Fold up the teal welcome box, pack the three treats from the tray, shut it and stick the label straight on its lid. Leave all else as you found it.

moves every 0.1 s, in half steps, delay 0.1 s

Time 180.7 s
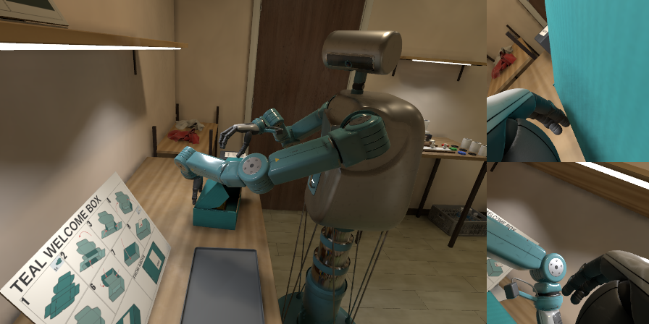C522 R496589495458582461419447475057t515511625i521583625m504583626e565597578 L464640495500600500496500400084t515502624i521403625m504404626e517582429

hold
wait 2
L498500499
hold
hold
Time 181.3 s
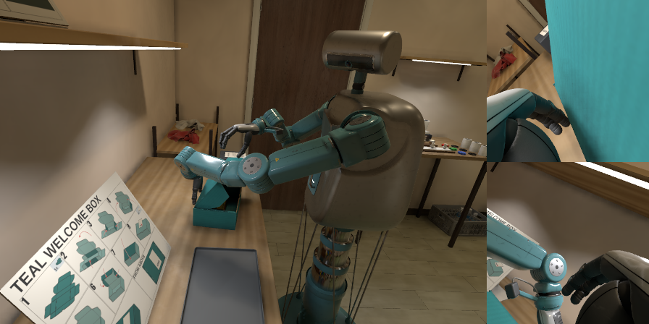C522 R496589495458582461419447474057t515511625i521583625m504583626e566597578 L464640494500600500496500400084t515502624i521403625m504404626e517582430

R506526501 L503500502
R516554500 L506500501
R528562500 L510500499
R535558499 L510500499
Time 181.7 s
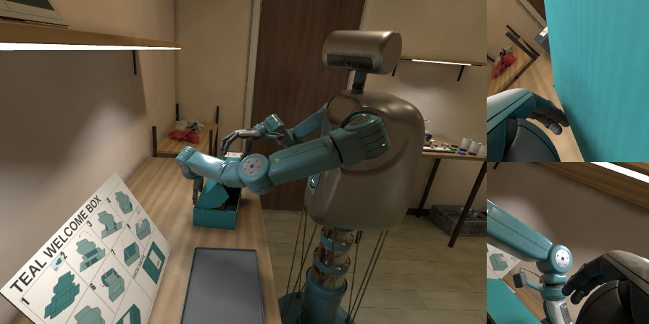C522 R500598495458582461419447474057t515511625i521583625m504583626e572602579 L465639495500600500496500400084t515502624i521403625m504404626e517583428

R536560498 L507500500
R534560497
R530562496e549520503 Li501501500
R524564498e547518502
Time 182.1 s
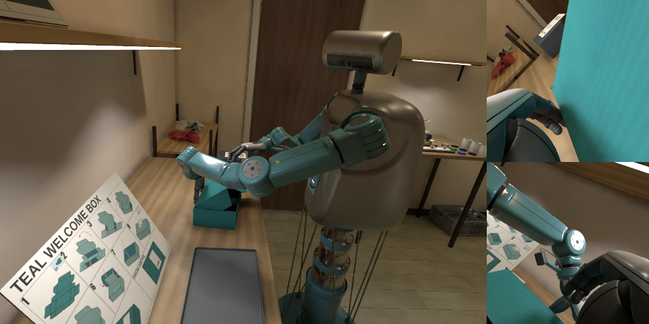C522 R507611495458582461419447474056t515512625i521583625m504583626e583607579 L466639494500600500496500400084t515502624i521404625m504404626e517584427

R519566499498500503500e552520498
R513566501496502507500e558524492
R508554502494504515500t500498499
R502538504492504518500
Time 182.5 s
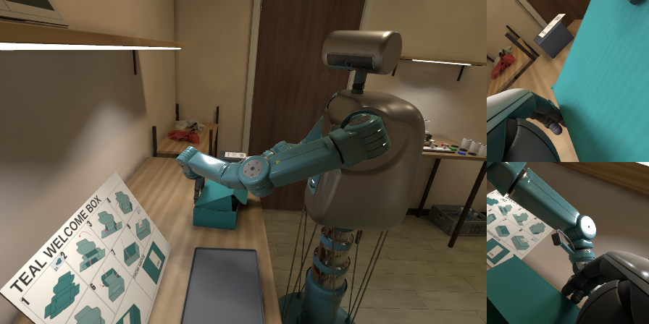C522 R510623495453579459422442477058t515511625i521583625m504583625e595612577 L466639494500600500497500400083t515502624i521404625m504404626e517584427

R493524505492504518500
R485516505493504517500
R482508503493504512500
R480500502
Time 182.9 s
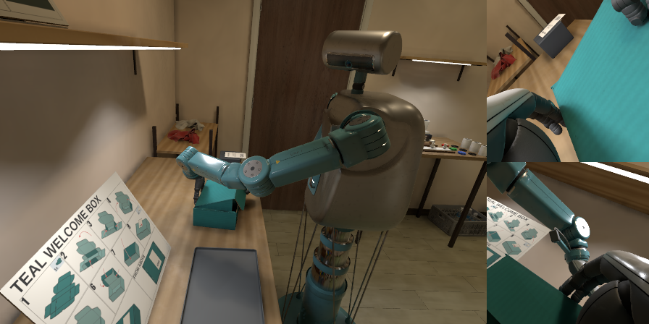C522 R507627495444570457429432482060t516508624i521583625m504583626e603616572 L466639494500600500497500400083t515502624i521404625m504404626e517584427

R477488500501500498500t499502501
R477478500504498493500
R478468499507498488500t498505501
R479462500509496484500t498506500
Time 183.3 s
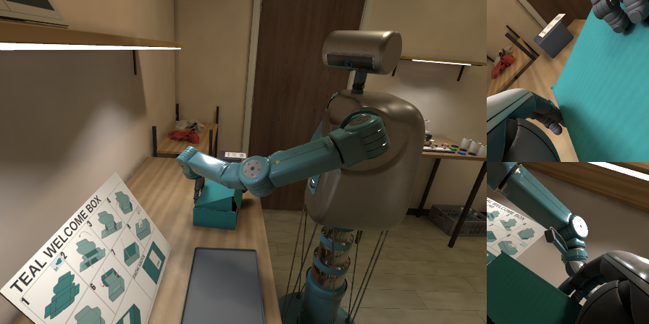C522 R503623496448574458426436480061t516507624i521583625m504583626e594613575 L466639494500600500497500400083t515502624i521404625m504404626e517584427

R476464498509496484500t498506500
R473472498509496484500t498506500e429462519
R475484499505496487500t498506500e442468513 Lt501500501
R478496501505498491500t498506500 Li501499500
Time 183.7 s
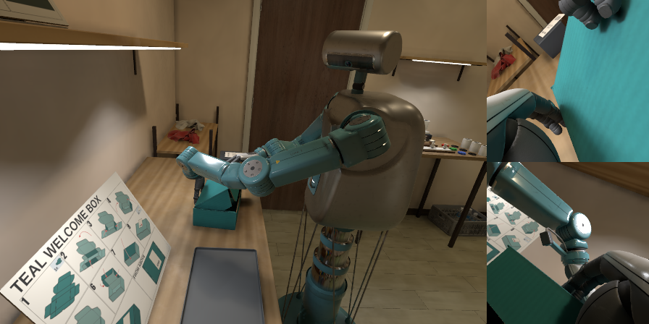C522 R499618495458582461420446475059t516509625i521583625m504583626e581606579 L466639494500600500497500400083t515503624i521404625m504404626e517584427

R488512500t498506500
R497522501499500502500 Lt501500500i501500500
R502520501 Lt501494501i500504501m500502500
Lt501488501i500509501m500504500
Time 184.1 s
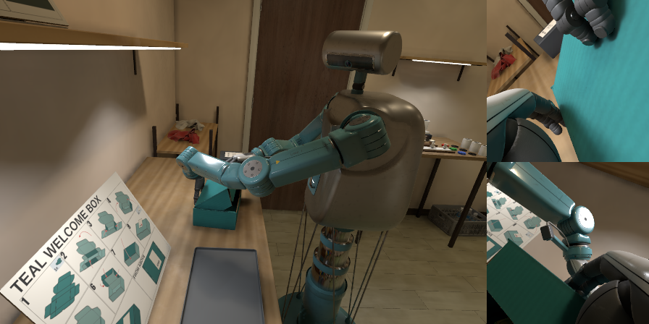C522 R498621495458582461419447475056t515513625i521584625m504583626e581607579 L466639494500600500497500400083t515502625i521405626m504404626e517584427

Ri500499500 Lt501483501i500512501m500506500
R497502501t499502499 Li500509501
Rt499501500m500497500 Lt501497500i500501500m500501500
R499508497501502503500t500499500m500495500 Lt500505500i500496500m500498500
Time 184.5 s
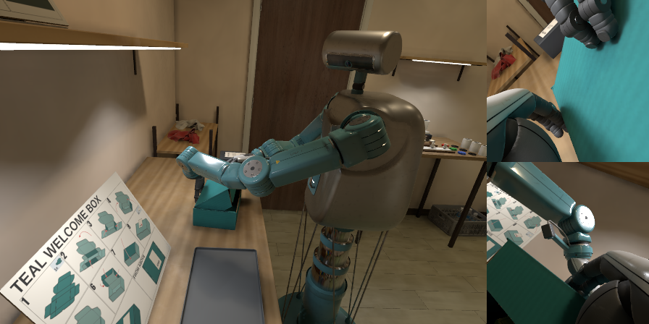C522 R498621495458582461419447475055t515513624i521584625m504583626e581607579 L466639495500600500497500400061t515487626i520414627m504409626e517584427

R502514492501504503500i499500500m500495500 Lt500508499i501495499m500497500
R505514491498504503500t500501500i500499500m500500499 Lt500508499i501495499m500497500
R506508494t501509499i500495500m500499499 Lt500506499i501496499
R506506497500500500500t501510499 Lt501505500i501496500
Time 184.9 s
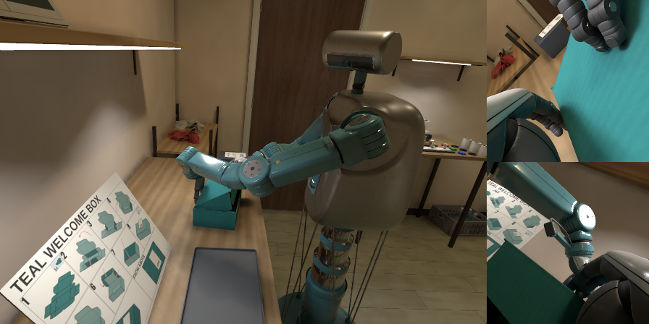C522 R499623494456581461420445477056t515511624i521583625m504581625e584609576 L466639495500600500497500400073t514496625i521409626m504406626e517584427

R507506495502498497500i500496500m500498500 Lt501504500m500499500
R509512496499500502500t500506500 Li500498500
R511512497497500505500t499504500i500496500m500497500 Lt500502500
R508508502504498493500
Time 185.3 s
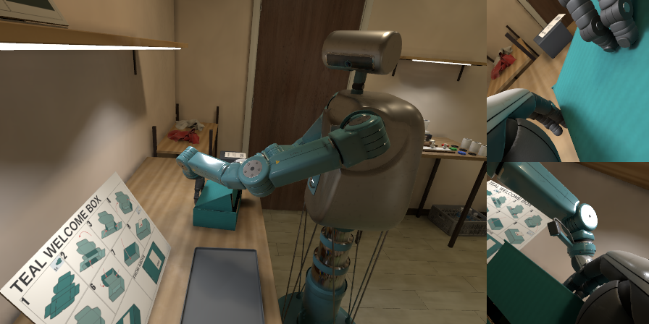C522 R501625494455580461420444477053t516514624i521582625m504582625e586611576 L466639495500600500496500400079t515500625i521406626m504405626e517584427

R505500507511494476500
R502500508514492467500t498505500i500495500m501495500 Lt500498500i500501500
R501502505515492465500 Lt500502500i500498500m500499500
R501506503517492466500t499505499m500494499
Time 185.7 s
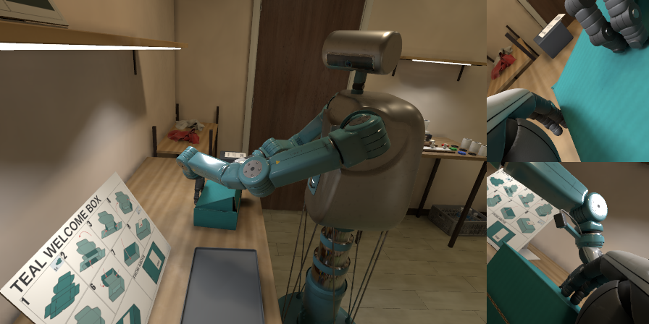C522 R502625495474591467412463469048t515517624i521579626m505581626e575604579 L466639494500600500497500400079t515500625i521406626m504405626e517584427

R502508501517492466500t500504499m499495499 Lt500503499
R503508499515492465500e441460494
R501510498515492465500t501504500i500497500m500494500
R498510499513492469500t500505500i500496500m500494500
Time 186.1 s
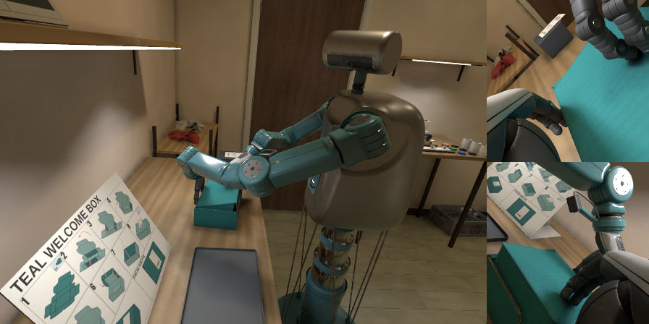C522 R503627496499597477408490461043t515521624i521577625m504580625e563596578 L466639495500600500496500400083t515502624i521404626m504405626e517584427

R499510497512494472500t500506499i500495499m500493499
R501510498508496482500t500506499i500495499m500494499
R501512498504498489500t500494501i500502500m500499500
R503516499501498494500
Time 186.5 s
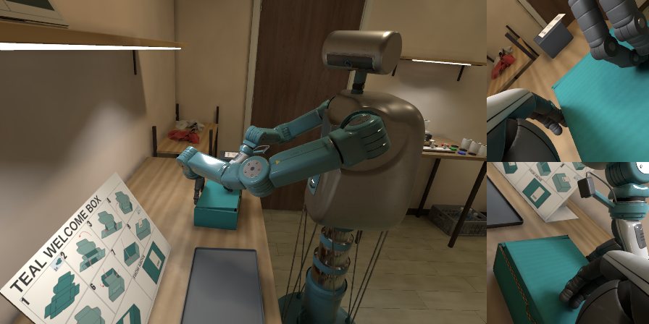C522 R504629496514598483409506458032t515526623i521572625m504574624e558593575 L466639494500600500496500400083t515503624i521404626m504405626e517584427

R502514501
Rm500501501
R500504500m500501501
R500500500
hold
Rm500501501
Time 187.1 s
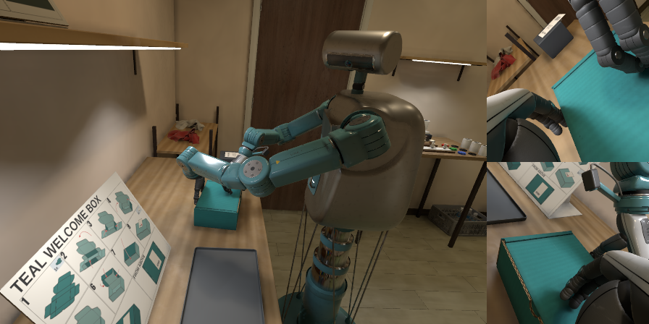C522 R504630496515598484410507457042t515518625i521576625m504575625e558593575 L466639495500600500496500400083t515503624i521404626m504405626e517584427

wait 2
R500504500
R499508497m500502501 L498496499
L487464490500498500500
R500498500 L478428478
R501460510 L480408467
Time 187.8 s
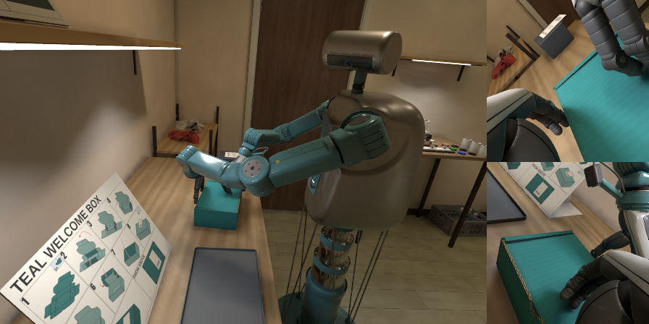C522 R504631496515598484410507457042t515518625i521576625m504575625e558593575 L464634493500600500497500400083t515503624i521404626m504405626e516581425

R502424517 L490412464
R502438513m500499499 L498444476
L501480491
hold
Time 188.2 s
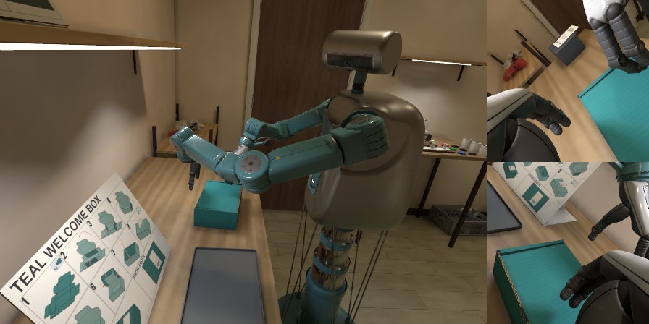C522 R504620498515598484410506457043t515518625i521576625m504576626e556589577 L463620487500600500497500400083t515503624i521404626m504405626e514577420

hold
hold
hold
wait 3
R489478524501502505500t500505500i500495500m500495500 L520490473498488499500t500495500i500504500m500505500
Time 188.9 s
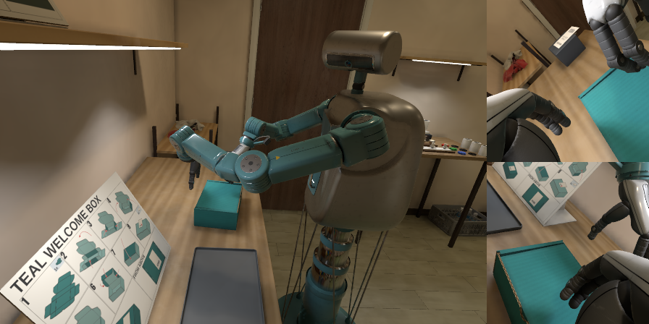C522 R504620498515597483410507457042t515518625i521576625m504576625e556589577 L462620487500600500497500400083t515503624i521404626m504405626e514577420

R477458549500506512500 L539480444494474499500
R467464573499508518500t500505500i500495500m500495500 L550474429492466498500t500495500
R463480589499508522500t500505500i500495500m500495500 L551474432493466496500t500498500i500499500m500500499
R463490601498510527500t500501500i500499500m500499500 L549474436493468496500t500494500i500503500m500502499e528496412
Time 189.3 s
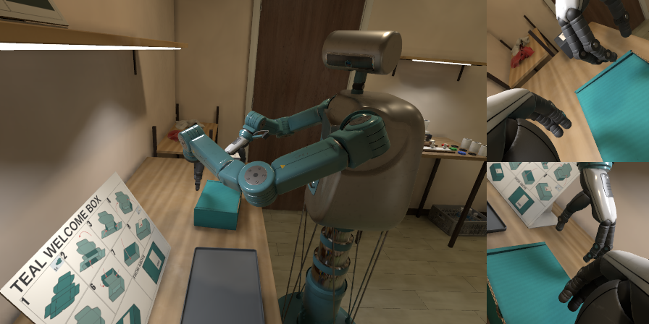C522 R499614510505598483408498461033t515523625i521571625m504571625e562585586 L470615476501600496516496401074t515498624i521408626m504409626e519581400

R468492604498512527500t500510498i500494499m500497499 L549474436493468496500t500499500i500502500m500500499
R477494604498512527500t500502500i500498500m500498500 L550474434493468496500t500501500m500500501
R483494606498510527500t500507498i500495499m500497499 L548474433492468498500m500499501
R489496607497512529500t501514496i500491498m500494499e578476552 L548474433492468498500t500502500
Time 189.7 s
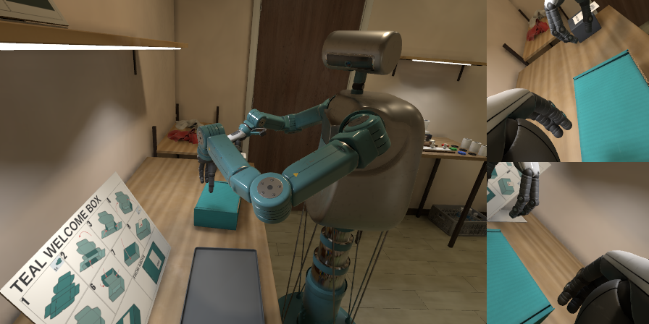C522 R492612532484597482407479469023t515529624i521566625m504567625e577583599 L481610461504600491539491408072t515496624i521409626m504409625e525578384

R495498608497512529500t500498500i500501500m500500501 L545476438493470496500
R505500607499512530500m500501501 L527484460495480497500
R512502608498514531500t499490503
R521504607498514531500
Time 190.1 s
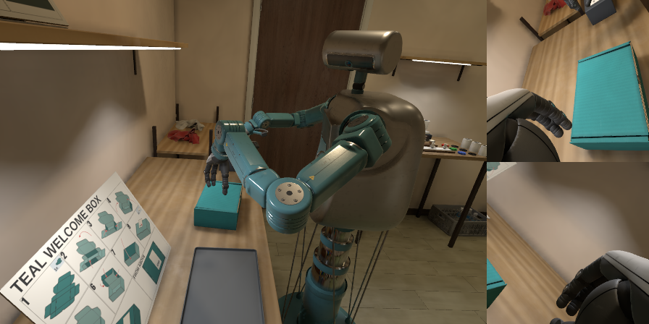C522 R491611555462591483412459477021t515530623i521566625m504566625e595577607 L488606451507599488555486417073t515497624i521409626m504409626e530575375

R532506601498512531500
R536506585497510529500
R537508572498510524500
R540512567498510524500
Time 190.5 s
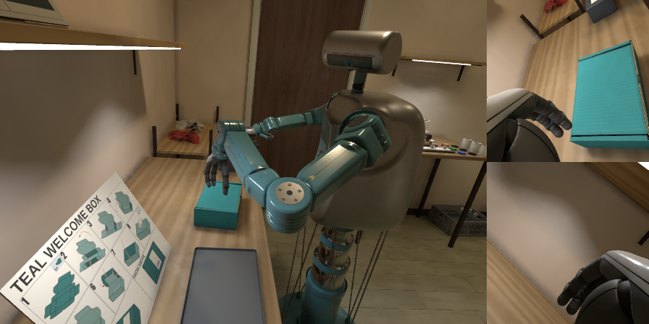C522 R497612575442580486421440485025t515526625i521567625m504567625e613577608 L488606451507599488555486417073t515497624i521409626m504409626e529575376

R549514572498512527500
R562516577499514530500
R573518577498516531500
R580520574498516531500
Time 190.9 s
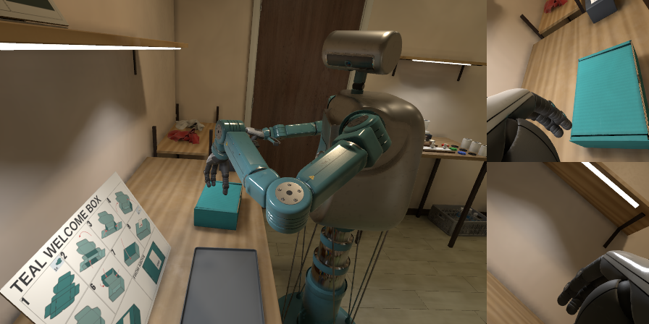C522 R508614590426566490434425492025t515526625i521567625m504567625e632589597 L488606451507599488554486417073t515497624i521409626m504409626e529575376

R586522568498514531500
R584522558498514531500e553548420
R554514534498510520500e529534445
R519506511
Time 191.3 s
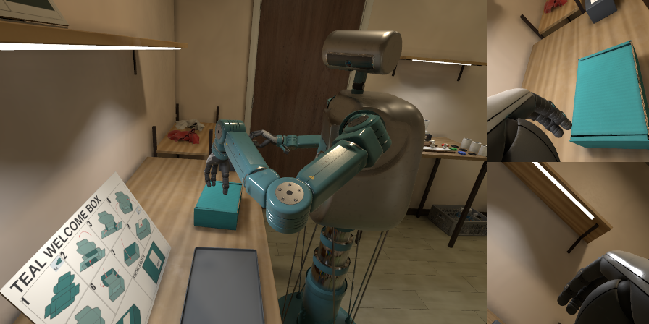C522 R525617604413549498452413499025t515526625i521567625m504567625e643598583 L488606451507599488554486417073t515497624i521409626m504409626e529575376

hold
hold
hold
hold
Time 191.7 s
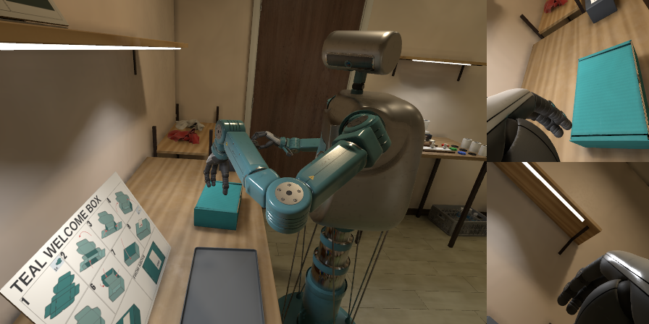C522 R526617604412548498452412499025t515526625i521567625m504567625e643598582 L488606451507599488554486417073t515497624i521409626m504409626e529575376

R493544500
R481584501
R457586498
R439564497
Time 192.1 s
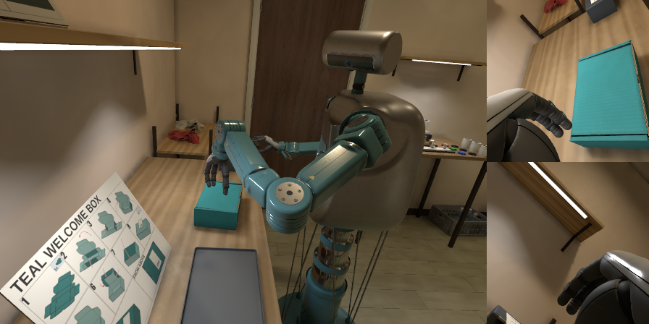C522 R523629604412547498453412499025t515526625i521567625m504567625e635605580 L488606451507599488554486417073t515497624i521409626m504409626e529575376

R450536499500500500500
R470512499
R482500499
R484498500
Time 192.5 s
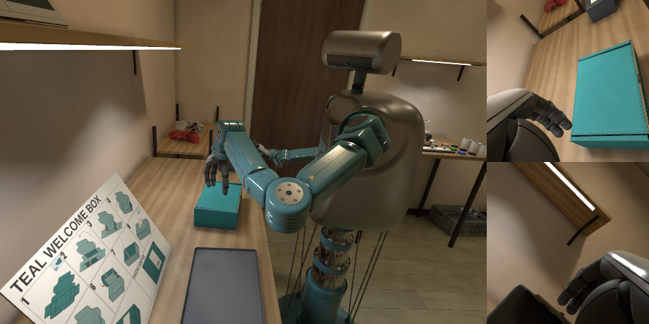C522 R514635604412547498453412499025t515526625i521567625m504567625e626608580 L488606451507599488554486417073t515497624i521409626m504409626e529575376

R490500501
hold
hold
hold
Rt500507500i500497501m500495500
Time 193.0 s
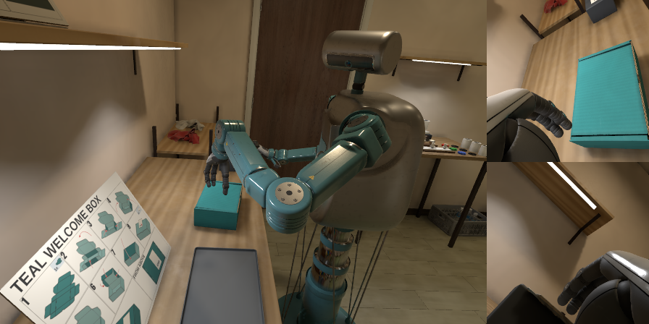C522 R512635604412547498453412499025t515526625i521567625m504567625e625608580 L488606451507599488554486417073t515497624i521409626m504409626e529575376

hold
Rt500507500i500496500m500495500
Rt500506500i500493500m500495500
Rt500505500i500493500m500495500
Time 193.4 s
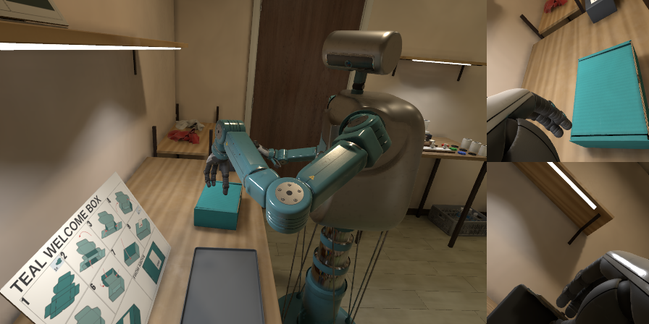C522 R512635604412547498453412499013t515534625i521563626m504561625e625608581 L488606451507599488554486417073t515497624i521409626m504409626e529575376

Rt500505500i500494500m500495500
Rt500506500i500493500m500494500
Rt500506500i500493500m500494500
Rt500503499i500497499m500498499
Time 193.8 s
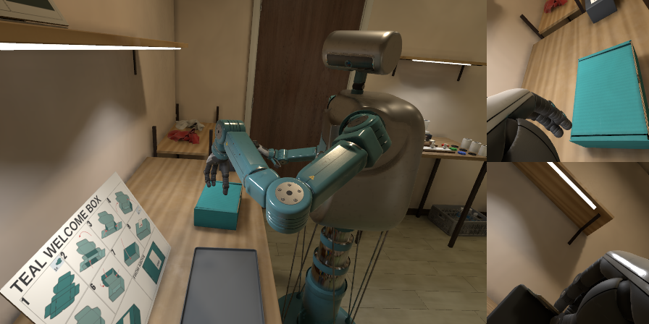C522 R512635604412547498453412499003t515539625i521556627m504556626e625608581 L488606451507599488554486417073t515497624i521409626m504409626e529575376

Rt500506497i500496497m500498498
Rt501509496i500494496m500497497
Rt501507497
hold
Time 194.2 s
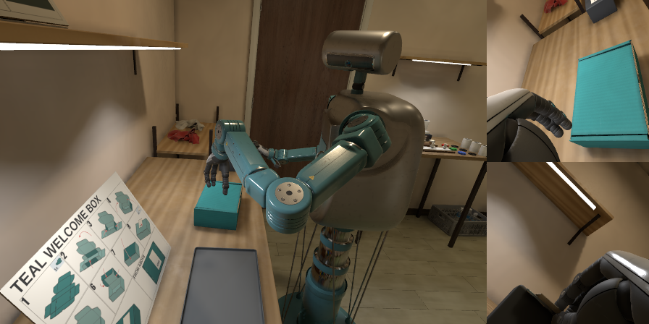C522 R512635604412547498453412499000t515542624i522556625m504556625e625608581 L488606451507599488554486417073t515497624i521409626m504409626e529575376

hold
Rm500496499
Ri499494498
Re499506490
Re497516477
Re495520469
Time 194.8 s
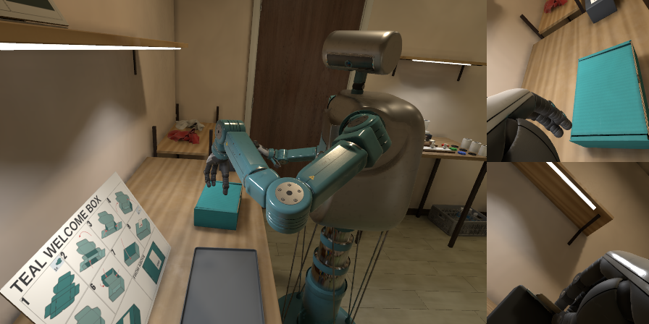C522 R512634604412547498453412499000t515542623i521555625m504556626e625610578 L488606451507599488554486417073t515497624i521409626m504409626e529575376

Re491522467
Re489522466
Re488522465
Re487518467
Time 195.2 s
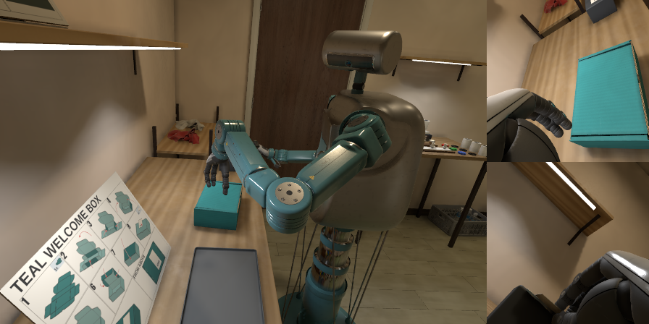C522 R512634604412547498453412499000t515542623i521555625m504556626e622614571 L488606451507599488554486417073t515497624i521409626m504409626e529575376

R503498499
R503492499
R504486500
R506480501
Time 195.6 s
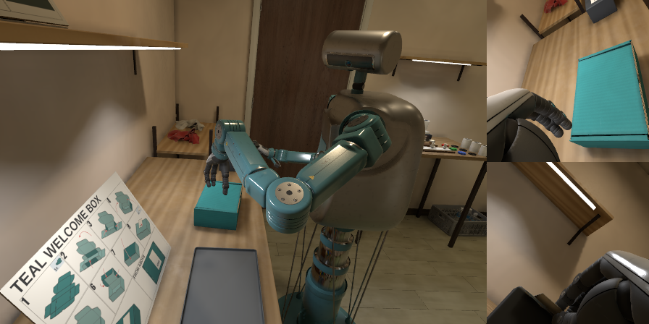C522 R512633604412547498453412499000t515542623i521554625m504555625e622615570 L488606451507599488554486417073t515497624i521409626m504409626e529575376

R511466502
R516448500
R525426501
R534410501
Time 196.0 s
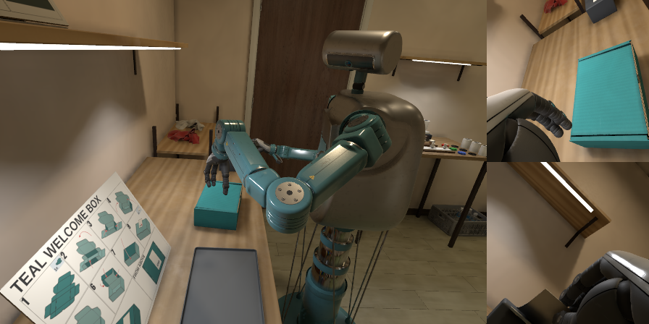C522 R515625604412547498453412499000t515542623i521554625m504554625e630611573 L488606451507599488554486417073t515497624i521409626m504409626e529575376

R539416497
R525436489
R475464476499502502500
R427486463497504501500
